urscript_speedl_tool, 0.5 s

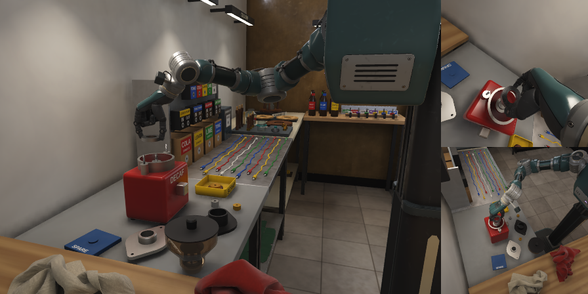R -209 192 913, -3 100 0, -94 -3 33, 35, tips 14 11 125, 15 78 126, 6 44 67, -10 41 59, -22 40 54. Base. Camera 1167, 0 25 97, 100 1 0

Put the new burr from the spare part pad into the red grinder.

speedl(in_tool([-0.032, -0.010, 0.069, -0.01, -0.01, 0.00]), a=5)
rq_move(201)
set_thumb([0.000, 0.000, 0.000])
set_index([0.000, 0.000, 0.000])
set_middle([0.000, 0.000, 0.000])
set_ring([0.000, 0.000, 0.000])
set_little([0.000, 0.000, 0.000])
set_base([0.000, 0.000, 0.000])
